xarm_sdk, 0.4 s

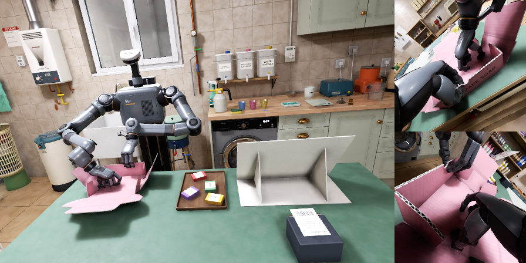R 556 -127 2, 1 0 -100, 9 100 1, 27, tips 17 16 107, 27 76 109, 6 44 75, -13 40 67. L 450 -44 63, 7 -2 -100, -99 12 -7, 0, tips 18 -44 118, 25 -59 123, 6 -59 122, -14 -63 120. Base. Camera 1535 335 614, -94 1 -35, 5 99 -10
right.set_servo_cartesian([556.2, -126.8, 2.1, 179.7, 0.6, 174.9])
right.set_gripper_position(242)
right.move_thumb(16.8, 16.1, 107.4)
right.move_index(26.7, 76.3, 108.7)
right.move_middle(5.6, 43.7, 74.9)
right.move_ring(-13.1, 40.1, 66.8)
left.set_servo_cartesian([449.5, -43.7, 63.0, -176.0, -0.8, -97.2])
left.set_gripper_position(0)
left.move_thumb(17.7, -44.5, 118.5)
left.move_index(24.7, -59.2, 122.7)
left.move_middle(5.6, -59.3, 121.6)
left.move_ring(-14.0, -62.6, 120.5)
base.move(0.0, 0.0, 0.0)

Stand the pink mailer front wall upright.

right.set_servo_cartesian([555.9, -127.7, -3.7, 180.3, 0.5, 175.0])
right.set_gripper_position(252)
right.move_thumb(17.8, 17.1, 107.4)
right.move_index(26.7, 79.2, 111.1)
right.move_middle(5.6, 43.7, 74.5)
right.move_ring(-13.2, 40.1, 66.2)
left.set_servo_cartesian([457.2, -44.5, 65.1, -176.0, -0.8, -97.3])
left.set_gripper_position(3)
left.move_thumb(21.7, -68.4, 106.2)
left.move_index(22.6, -37.6, 113.4)
left.move_middle(5.6, -49.0, 119.1)
left.move_ring(-13.3, -55.6, 120.6)
